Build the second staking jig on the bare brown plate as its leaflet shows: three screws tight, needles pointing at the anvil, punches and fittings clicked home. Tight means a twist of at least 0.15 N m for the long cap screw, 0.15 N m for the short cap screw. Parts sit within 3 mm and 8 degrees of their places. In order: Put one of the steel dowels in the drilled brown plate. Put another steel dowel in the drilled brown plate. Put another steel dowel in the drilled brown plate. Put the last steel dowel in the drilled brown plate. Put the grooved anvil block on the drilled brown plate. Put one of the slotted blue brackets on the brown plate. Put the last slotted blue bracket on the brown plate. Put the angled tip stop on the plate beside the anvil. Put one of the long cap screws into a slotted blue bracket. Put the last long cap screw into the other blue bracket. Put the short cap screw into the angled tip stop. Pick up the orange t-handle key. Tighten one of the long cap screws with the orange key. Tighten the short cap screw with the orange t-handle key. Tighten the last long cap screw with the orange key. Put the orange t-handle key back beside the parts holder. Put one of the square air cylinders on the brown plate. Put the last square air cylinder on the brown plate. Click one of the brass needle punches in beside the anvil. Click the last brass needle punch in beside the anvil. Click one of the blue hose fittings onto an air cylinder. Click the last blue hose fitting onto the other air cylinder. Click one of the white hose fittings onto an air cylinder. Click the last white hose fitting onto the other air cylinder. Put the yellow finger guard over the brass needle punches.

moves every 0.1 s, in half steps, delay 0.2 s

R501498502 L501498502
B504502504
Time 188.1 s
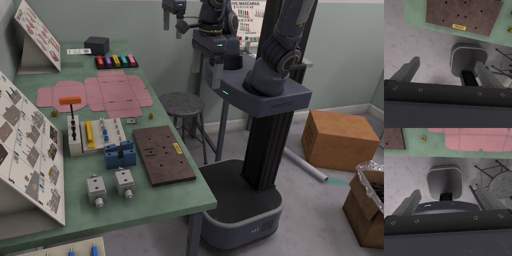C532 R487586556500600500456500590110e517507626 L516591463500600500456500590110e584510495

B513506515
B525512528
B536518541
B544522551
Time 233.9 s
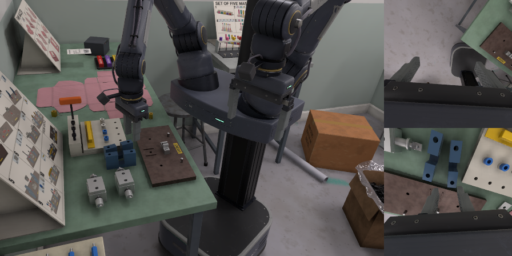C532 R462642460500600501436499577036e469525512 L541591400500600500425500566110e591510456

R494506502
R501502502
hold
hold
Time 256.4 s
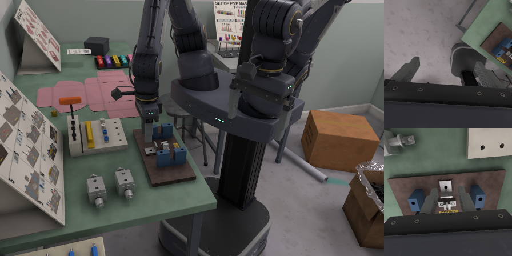C532 R472641460500600500465500594039e481522509 L541591400500600500425500566110e591510456

R386490498
R385490497
R386490498
R389490498
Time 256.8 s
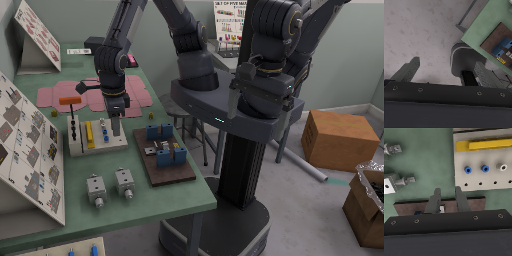C532 R447638459501600500465500594027e469525512 L541591400500600500425500566110e591510456

R392494499498502501500
R415502499
R443510499
R474510500
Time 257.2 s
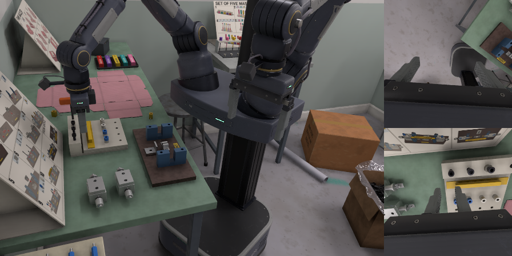C532 R423637458501600500466500594027e458531513 L541591400500600500425500566110e591510456

R493506501
hold
R501500502
hold
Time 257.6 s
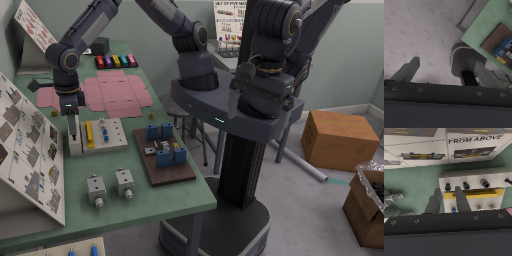C532 R418639458500600500466500594027e455536512 L541591400500600500425500566110e591510456

hold
R502510503
R502522503
R500522503
R500516503
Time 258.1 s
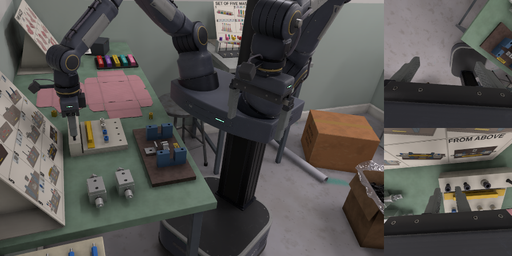C532 R418640458500600500466500594027e455536511 L541591400500600500425500566110e591510456

R501508502
hold
R501498502
R501498502501498502473
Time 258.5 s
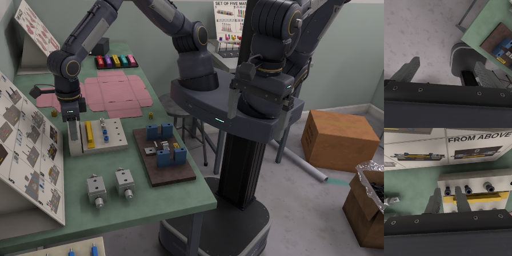C532 R418644458500600500466500594027e454538510 L541591400500600500425500566110e591510456

hold
R501498502500500500500
hold
hold
hold
